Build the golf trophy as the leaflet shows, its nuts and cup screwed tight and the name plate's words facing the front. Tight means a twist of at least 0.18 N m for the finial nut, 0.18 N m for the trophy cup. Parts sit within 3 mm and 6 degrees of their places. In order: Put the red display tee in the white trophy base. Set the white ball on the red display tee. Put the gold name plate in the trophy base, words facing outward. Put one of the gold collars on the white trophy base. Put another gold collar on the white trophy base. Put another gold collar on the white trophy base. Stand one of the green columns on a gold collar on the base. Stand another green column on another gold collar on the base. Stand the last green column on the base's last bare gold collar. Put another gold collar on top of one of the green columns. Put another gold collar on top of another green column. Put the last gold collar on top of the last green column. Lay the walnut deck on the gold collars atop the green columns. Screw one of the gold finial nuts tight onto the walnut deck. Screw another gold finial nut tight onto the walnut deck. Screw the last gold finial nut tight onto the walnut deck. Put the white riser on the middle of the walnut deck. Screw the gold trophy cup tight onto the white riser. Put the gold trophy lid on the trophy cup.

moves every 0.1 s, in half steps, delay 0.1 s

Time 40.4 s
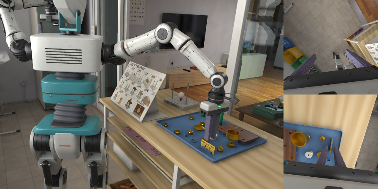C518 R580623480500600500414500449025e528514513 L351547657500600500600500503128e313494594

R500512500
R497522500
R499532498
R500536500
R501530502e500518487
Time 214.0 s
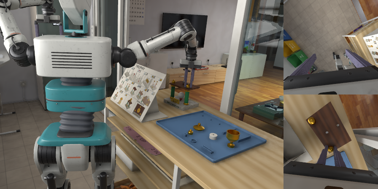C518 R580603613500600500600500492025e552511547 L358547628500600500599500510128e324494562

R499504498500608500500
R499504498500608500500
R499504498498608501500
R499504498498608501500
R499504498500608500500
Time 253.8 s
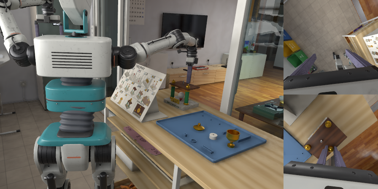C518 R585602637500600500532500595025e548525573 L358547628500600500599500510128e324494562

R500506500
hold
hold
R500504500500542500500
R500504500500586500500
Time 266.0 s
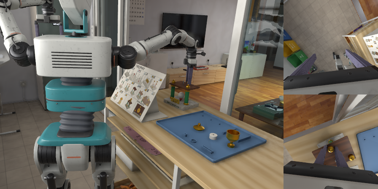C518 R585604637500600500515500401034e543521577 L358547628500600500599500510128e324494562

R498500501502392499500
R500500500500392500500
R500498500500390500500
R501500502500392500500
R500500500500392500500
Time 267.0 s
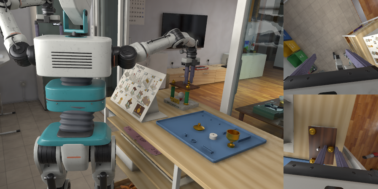C518 R586604637500600500578500562034e547524574 L358547628500600500599500510128e324494562

R499500498500390500500
R499500498500390500500
R500500500500392500500
R500500500500400500500
R500498500500438500500
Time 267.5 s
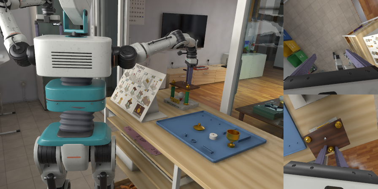C518 R585604637500600500485500599034e548526572 L358547628500600500599500510128e324494562

hold
hold
R501500502500500500483
hold
hold
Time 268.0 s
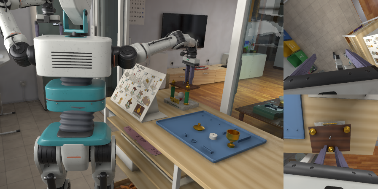C518 R586603637500600500458500591034e549526572 L358547628500600500599500510128e324494562

hold
R499500498500508500500
R499502498500546500500
R499502498498588501504e500504503
R499502498498606501500
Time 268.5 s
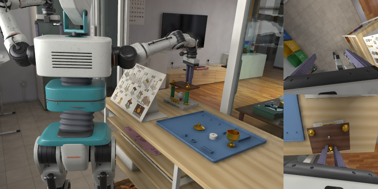C518 R586603637500600500473500596024e548526572 L358547628500600500599500510128e324494562

R499502498500610500500
R499504498500608500500
R500504500498608501500
R500504500498610501500
R500504500500610500500
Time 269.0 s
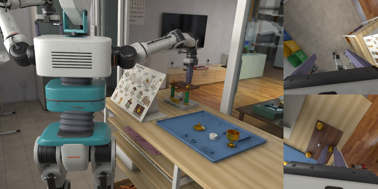C518 R586603637500600500569500573024e547525573 L358547628500600500599500510128e324494563

R500504500500608500500
R500504500500608500500
R500504500500608500500
R500504500500608500500
R500504500500608500500
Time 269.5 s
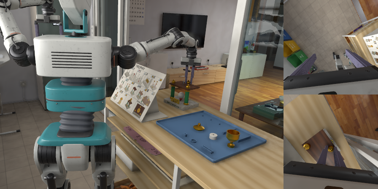C518 R586603637500600500597500477024e546523574 L358547628500600500599500510128e324494562

R500504500500610500500
R500504500500610500500
R500504500500608500500
R500504500500608500500
R500504500500608500500
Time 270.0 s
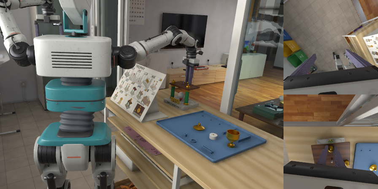C518 R585603637500600500538500408024e544521576 L358547628500600500599500510128e324494562

R500504500501608502500
R500504500501610502500
R500504500498610501500
R502504499498608501500
R502504499500608500500
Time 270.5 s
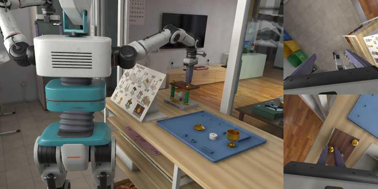C518 R585604637500600500439500421024e541519579 L358547628500600500599500510128e324494562

R502504499500608500500
R499504498498608501500
R499504498498602501500
R499504498498564501500
hold
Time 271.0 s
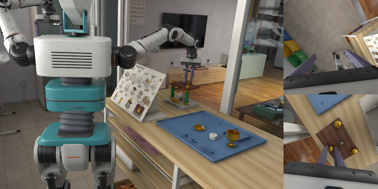C518 R586604637500600500402500521024e538518582 L358547628500600500599500510128e324494562

hold
hold
R499504498498500501510
hold
hold
R500502500500498500500
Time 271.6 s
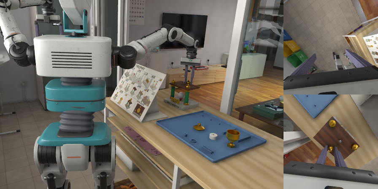C518 R585604637500600500405500530034e537518582 L358547628500600500599500510128e324494562

R500500500500474500500
R500500500500430500500
R500500500500400500500
R500498500500392500500
R500498500500392500500
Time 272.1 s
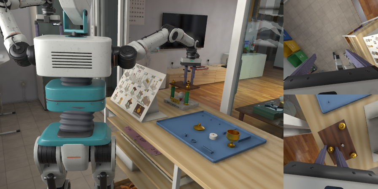C518 R585604637500600500401500485034e539518581 L358547628500600500599500510128e324494562

R501498502502392499500
R500500500501392502500
R500500500500392500500
R500500500500392500500
R500500500500392500500
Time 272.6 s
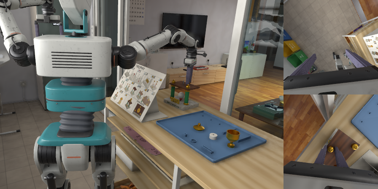C518 R586604637500600500464500407034e542520578 L358547628500600500599500510128e324494562

R500500500500392500500
R500500500500392500500
R500500500500392500500
R500500500500390500500
R502500499500392500500
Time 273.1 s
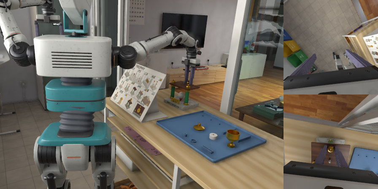C518 R585604637500600500562500422034e544522576 L358547628500600500599500510128e324494563

R500500500501392502500
R500500500501392502500
R500500500500392500500
R500500500500392500500
R500500500500392500500
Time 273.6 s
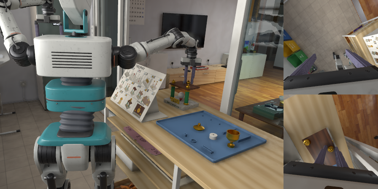C518 R586604637500600500600500504034e546524574 L358547628500600500599500510128e324494563

R500500500500392500500
R500500500500392500500
R500498500500390500500
R500498500500390500500
R500500500500392500500
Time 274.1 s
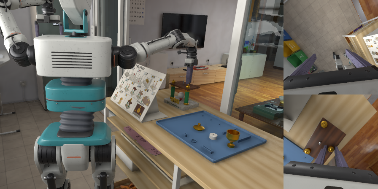C518 R586604637500600500546500589034e548525573 L358547628500600500599500510128e324494563

R500500500500392500500
R500500500500416500500
R500500500500462500500
R500500500500492500500
hold
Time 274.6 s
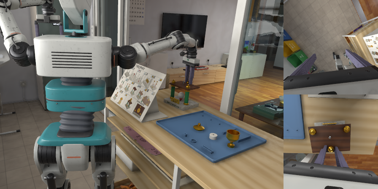C518 R586603637500600500459500591034e548526572 L358547628500600500599500510128e324494562

R500500500500500500483
hold
hold
hold
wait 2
R500500500500526500500
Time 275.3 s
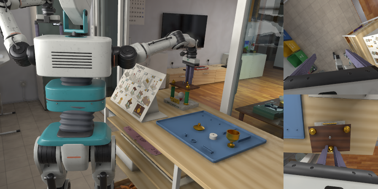C518 R586603637500600500458500591024e548526572 L358547628500600500599500510128e324494562

R500500500500570500500e502502499
R500502500500598500504
R500502500500606500500
R500502500500608500500
R500504500500610500500
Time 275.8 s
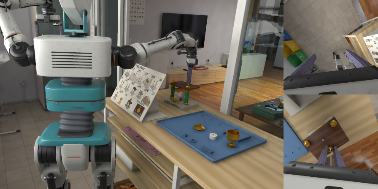C518 R586603637500600500513500599024e548526573 L358547628500600500599500510128e324494562

R500504500500610500500
R500504500500608500500
R500504500500608500500
R500504500501608502500
R500504500501608502500
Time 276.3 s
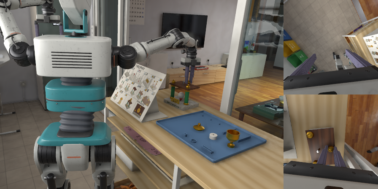C518 R586603637500600500596500529024e547524574 L358547628500600500599500510128e324494563

R500504500498610501500
R500504500498610501500
R500504500500608500500
R500504500500608500500
R500504500500608500500
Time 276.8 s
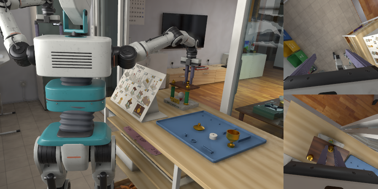C518 R586604637500600500573500431024e545522576 L358547628500600500599500510128e324494563

R500504500500608500500
R500504500500608500500
R500504500500608500500
R500504500500610500500e495498504
R500504500500610500500
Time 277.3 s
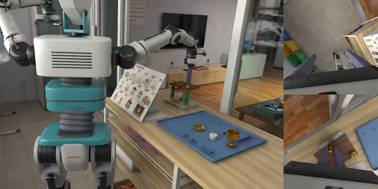C518 R586604637500600500477500403024e542520578 L358547628500600500599500510128e324494563

R500504500500608500500
R500504500500608500500
R500504500500608500500
R500504500498608501500
R500504500498608501500
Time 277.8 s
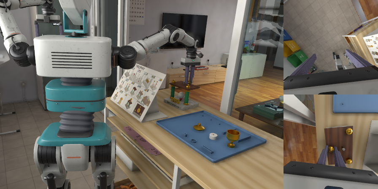C518 R586604637500600500404500471024e540519580 L358547628500600500599500510128e324494563

R500504500500584500500
R500504500500540500500
hold
hold
R500504500500500500510
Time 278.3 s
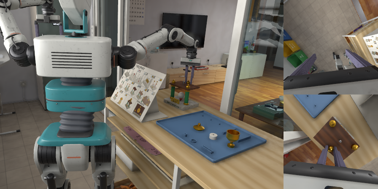C518 R586604637500600500405500530024e538518582 L358547628500600500599500510128e324494562

hold
hold
hold
R500500500500490500500
R499500498500454500500
R498500501500414500500
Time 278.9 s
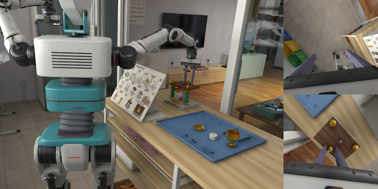C518 R586604637500600500404500529034e538518582 L358547628500600500599500510128e324494563

R500500500500398500500
R500498500500396500500
R500498500500394500500
R500500500500394500500
R500500500500394500500
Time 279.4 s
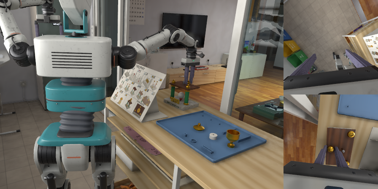C518 R585604637500600500420500439034e541519579 L358547628500600500599500510128e324494562

R500500500500394500500
R500500500500396500500
R501500502500396500500
R501500502500394500500
R500500500500394500500
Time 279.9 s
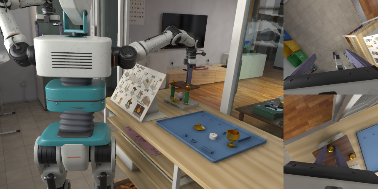C518 R586604637500600500509500400034e543521577 L358547628500600500599500510128e324494562

R499500498500394500500
R500500500501396502500
R500498500501396502500
R502500499500394500500
R500500500500394500500
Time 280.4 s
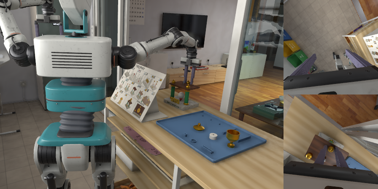C518 R586604637500600500590500456034e546523575 L358547628500600500599500510128e324494562

R500500500500396500500
R500500500500394500500
R500500500500394500500
R500500500500396500500
R500500500500396500500
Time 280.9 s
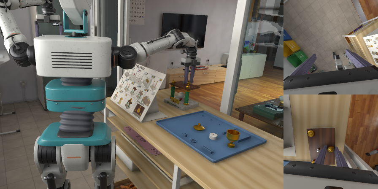C518 R586604637500600500585500553034e547525574 L358547628500600500599500510128e324494562

R500498500500394500500
R500498500500394500500
R500500500500394500500
R500500500500402500500
R500500500500440500500
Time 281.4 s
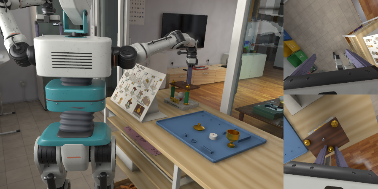C518 R586603637500600500499500600034e548526573 L358547628500600500599500510128e324494562

R499500498500480500500
R500500500
R500500500500500500483
hold
R500500500
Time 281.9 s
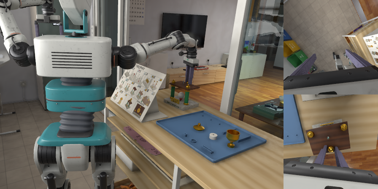C518 R586603637500600500472500596034e548526572 L358547628500600500599500510128e324494562

hold
hold
hold
R500500500500508500500
R500500500500546500500
R500500500500586500500
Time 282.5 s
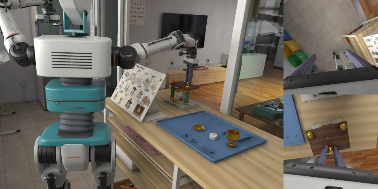C518 R585603637500600500480500598025e548526572 L358547628500600500599500510128e324494562

R502502499500602500500
R502502499500604500500
R502502499500606500500e502500499
R502502499500606500500
R502504499500606500500
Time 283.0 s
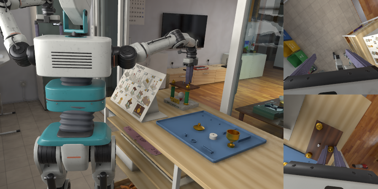C518 R585603637500600500570500571025e548525573 L358547628500600500599500510128e324494562

R502504499500606500500
R502504499500606500500
R499504498500606500500
R499504498500606500500
R499504498498606501500
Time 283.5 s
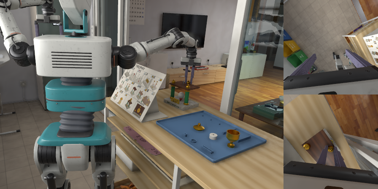C518 R586604637500600500599500488025e546523574 L358547628500600500599500510128e324494563

R499504498498604501500
R499504498500604500500
R499504498500606500500
R499504498500606503500
R499504498500606503500
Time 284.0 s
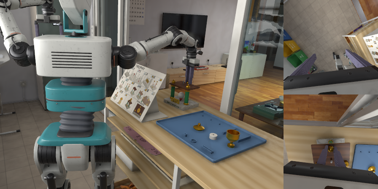C518 R586604637500600500533500405025e544521576 L358547628500600500599500510128e324494563

R499504498500606500500
R499504498500606500500
R499504498500606500500
R500504500498604501500
R500504500498604501500
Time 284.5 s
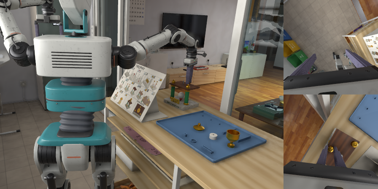C518 R586604637500600500437500422025e542519578 L358547628500600500599500510128e324494563

R498504501500608500500
R498504501500608500500
R500502500500608500500
R500502500500600500500
R500502500500564500500
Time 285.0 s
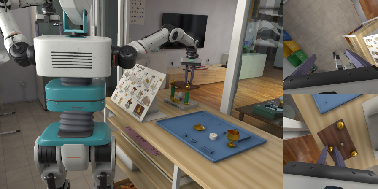C518 R586604637500600500401500511026e539518581 L358547628500600500599500510128e324494562

hold
hold
hold
R500502500500502500511
hold
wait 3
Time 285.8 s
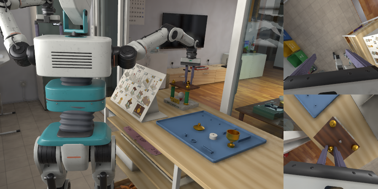C518 R586604637500600500404500529033e538518582 L358547628500600500599500510128e324494563

hold
R500492500
R500478500
R501464489
R503452466
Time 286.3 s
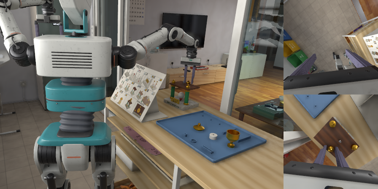C518 R586602637500600500405500530036e538517581 L358547628500600500599500510128e324494563

R506456439500494500500
R508474411500484500500
R509492397498478501500
R509504394498476501500
R509512394498472501500e515470413
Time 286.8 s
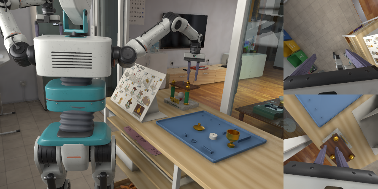C518 R587593618500600501402500520036e540502564 L358547628500600500599500510128e324494563

R508516396497470500500e512478416
R508520396499470498505e507482425
R509522397500470500500
R509526397498470501511
R509530400497468500500
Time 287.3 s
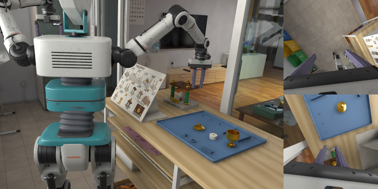C518 R589598591500600501400500494036e543495541 L358547628500600500599500510128e324494563

R510534401499468498513
R510538401499468498500
R509540400497468500500
R509540403497468500500
R509540403500468500500e503518439
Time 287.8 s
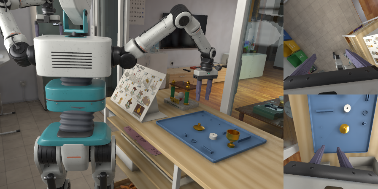C518 R591608560500600500408500461053e543496524 L358547628500600500599500510128e324494563

R510538401500470500500e502522438
R510536401499470498500e500522445
R512534400499472498500e497524447
R509534400497474500500e497526447
R509532403497476500500
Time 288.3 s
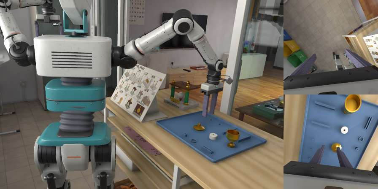C518 R594619533500600501423500436053e543502507 L358547628500600500599500510128e323494563

R511528414499480498500
R508524430500484500500
R505520448500490500500
R504516468499496498500
R503510485
